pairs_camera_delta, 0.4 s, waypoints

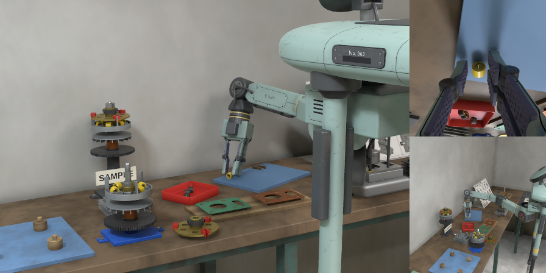R 80 99 2066, -17 98 -10, 86 9 -49, 26. Base. Camera 1377, -3 -98 -21

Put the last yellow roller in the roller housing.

position x=-1 y=-16 z=-4 rotation rx=+1.4 ry=-7.3 rz=-2.9 grip=+1 | base forward=+0 left=+0 turn_left=+0.0
